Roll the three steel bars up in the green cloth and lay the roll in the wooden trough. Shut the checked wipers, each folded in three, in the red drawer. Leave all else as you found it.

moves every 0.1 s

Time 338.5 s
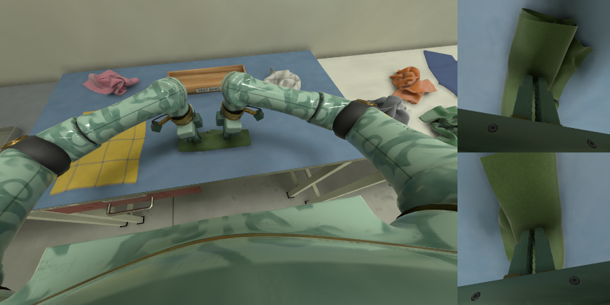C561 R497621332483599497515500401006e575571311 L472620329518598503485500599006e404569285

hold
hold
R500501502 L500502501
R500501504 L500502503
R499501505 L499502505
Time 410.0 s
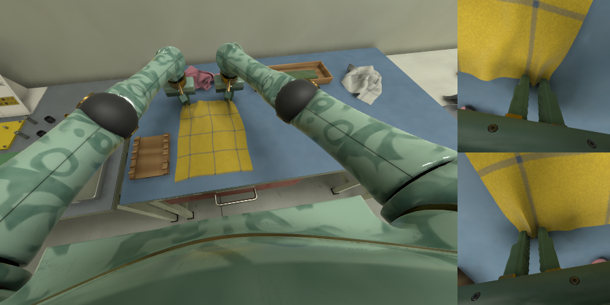C561 R500626386497598519401500485013e537559313 L452625380497598519401500486013e443556300

R504501500500500499506 L496502499500499500506
R503501500 L495502499
R503501500500500500506 L496502498500500500506
R503501501 L496502498
R504501501500500500507 L496502499500500500507
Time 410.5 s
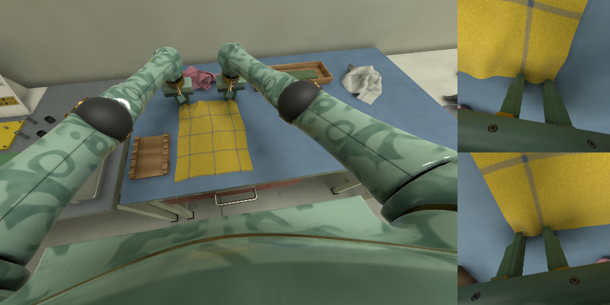C561 R502626386497598519401500485032e539560314 L450625380498598519401500485032e440558299

R504501500 L496502499
R504501500500500500506 L496502499500500501506
R504501501 L496502499
R503501500 L496502499
R502501500
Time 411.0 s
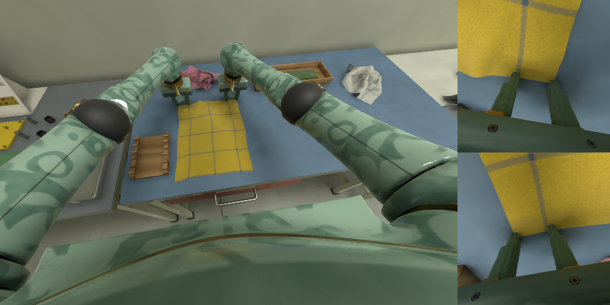C561 R503626386497598519401500485038e541561314 L449625380497598519401500485038e438559299

L498502499499500500500
hold
hold
R500496500 L499497499
R500491500 L499492499
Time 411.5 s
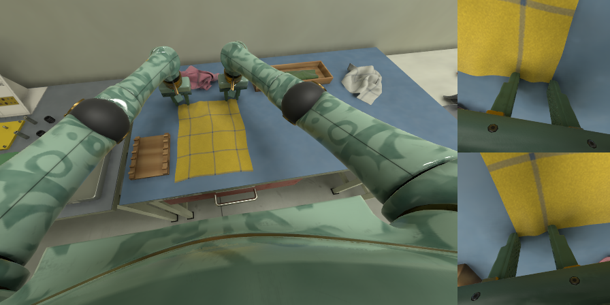C561 R503625386497598519401500485038e542561314 L449624379497598519401500485038e438559299

R500486500 L500486500
R501483499 L500483499
R502482499 L499482499501500500500
R502482499501500500500 L498483500502500500500
R505481500502500500500 L497483501504500501500
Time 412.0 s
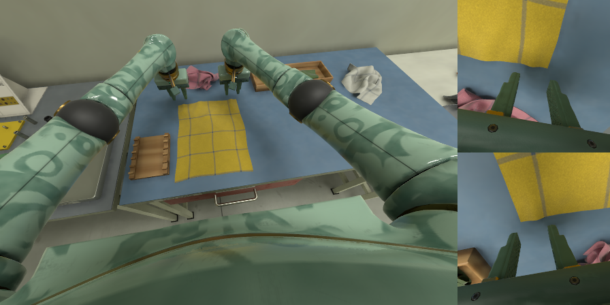C561 R504617386497598520401500485038e546561315 L448616380497598520401500485038e432559298

R507481500503500501500 L496482501506500501500
R509480500504500501500 L494481501506500501500
R509480500505500500500 L493481502507500501500e480500496
R509481500505500500500 L494482502508500501500
R509482500505500501500e518499501 L494483502507500501500
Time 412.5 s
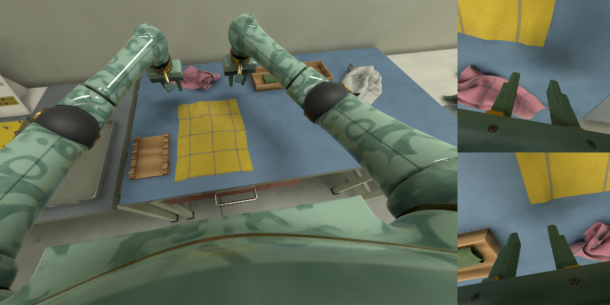C561 R509606387496596528401500485038e556563315 L445606381495594533401500485038e421561296

R508484501504500501500e516498501 L494485502506500501500
R508487501503500501500 L495487502506500500500
R506491500502500500500 L495492501505500500500
R503493500502500500500 L497494501
L499497500501500500500
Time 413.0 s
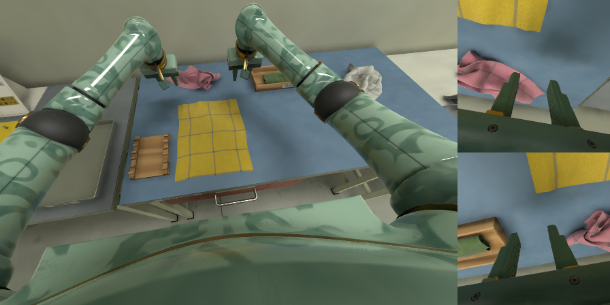C561 R512599387495594534401500485038e562562316 L442600382494591541401500485038e416561294

hold
hold
hold
R500499499
R500498499
Re501502502 L500499499e499502501
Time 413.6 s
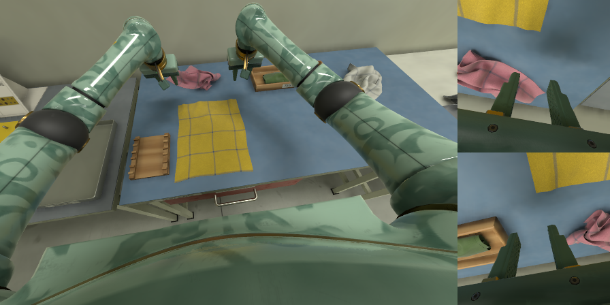C561 R512599387495594534401500485038e562562316 L442599382494591542401500485038e416561294

Re502506503 L500498499e497505502
Re502508504 Le497508503
R500498500e502509505 Le496509504
Re502511506 Le496510505
Re502513507 Le495512506
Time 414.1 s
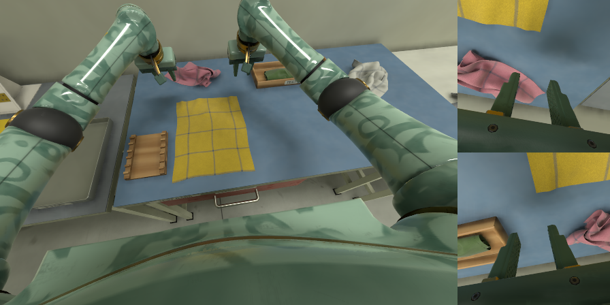C561 R513592385495594534401500485038e563560315 L443592379494591542401500485038e414558293

Re502513508 L500498500e495512507
R500499499e502513509 Le496513507
Re502513509 Le496513508
Re502513509 Le496513508
Re502512509 Le496513508
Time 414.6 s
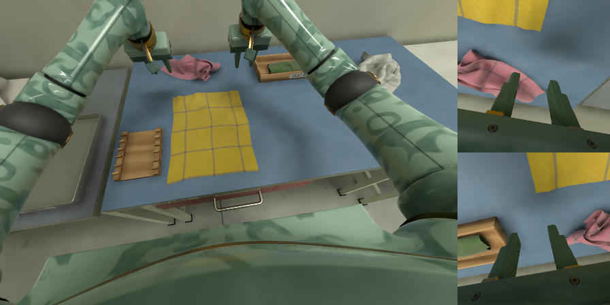C561 R513582380495594534401500485038e565557316 L443582375494591542401500485038e412555293

Re502511510 Le496512508
R500500499e502511510 Le496511508
Re502510509 L500500500e497510508
Re502508508 Le497509507
R500500499e501506506 Le498507506
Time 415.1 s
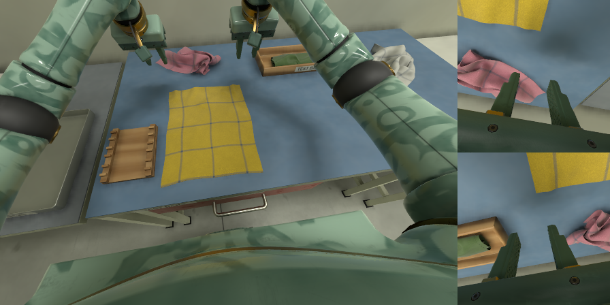C561 R514570375495594534401500485038e567551316 L444570370494591542401500485038e411550292

R500501499e501505505 L500500499e499506505
Re501504504 Le499504503
L500501499
hold
hold
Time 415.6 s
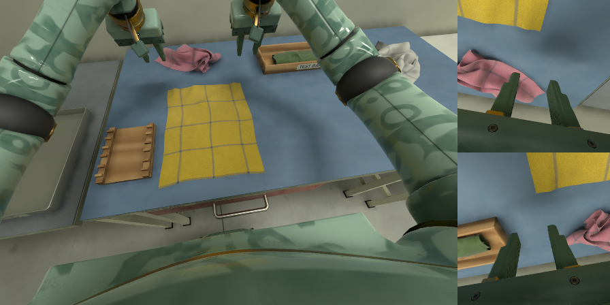C561 R514568374495594534401500485038e568550316 L444568368494591542401500485038e410549292

hold
hold
hold
hold
B502500498
B506501494
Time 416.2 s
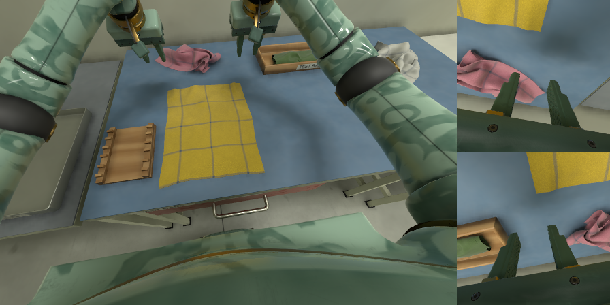C561 R514568374495594534401500485038e567550316 L444568369494591542401500485038e410549292

B510502490
B513503488
B515503486
B516503484
B516502484
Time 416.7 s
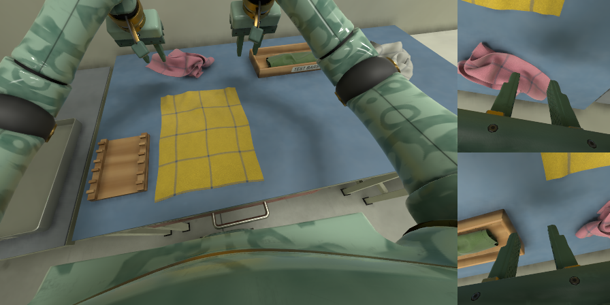C561 R514568374495594534401500485038e568550317 L444568368494591542401500485038e411549293

B516502485
B514503487
B511502489
B507501492
B503501496
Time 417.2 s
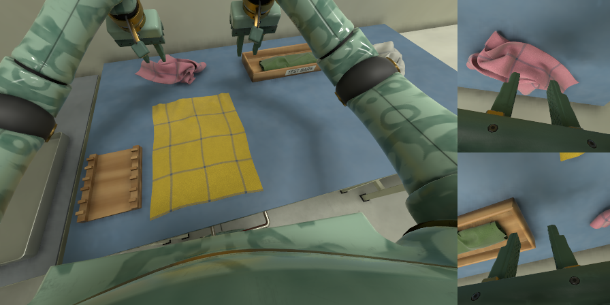C561 R514568374495594534401500485038e568550316 L444568368494591542401500485038e411549292

hold
hold
hold
R501500500
hold
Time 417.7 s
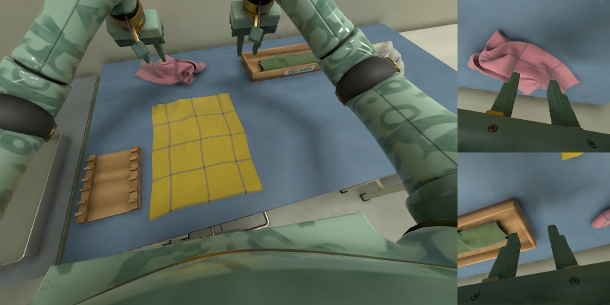C561 R514568374495594534401500485038e567550316 L444568368494591542401500485038e410549292

hold
R495501499501497500500 L496501501500502500500
R489503500501495501500 L492503503501504500500
R483505500501492501500 L489505504502506500500
R480506500502490501497 L486506505502508500500
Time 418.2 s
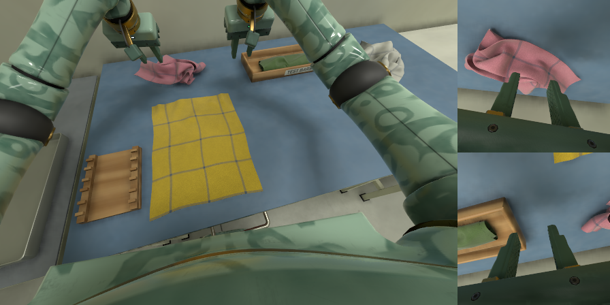C561 R509570374491593535403500476037e565552316 L441570370497590543400501493038e409551291

R476507500503488501500 L484507506501510500500
R474508501503487502500 L481508507502511500500
R471509500503486502500 L480509508502512499500
R469509500504485502500 L479509509502512499500
R469509500504485502500 L478510508503512500500
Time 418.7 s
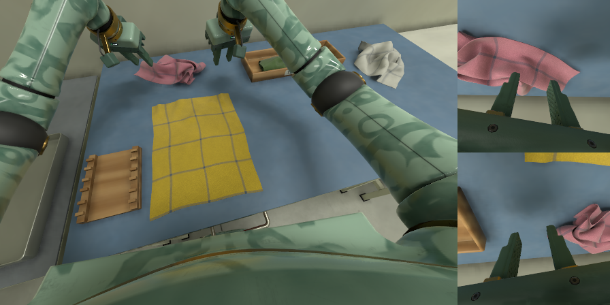C561 R493575375479591536413499451035e557556315 L430575375508589546401501514038e404555287

R469510500503485502497 L478510508503512500500
R469509500503485502500 L479509508502512500500
R471509500504486502500 L480509508502512500500
R474508499503487502500 L482508507503511500500
R476507499503488502500 L483508506502510500500
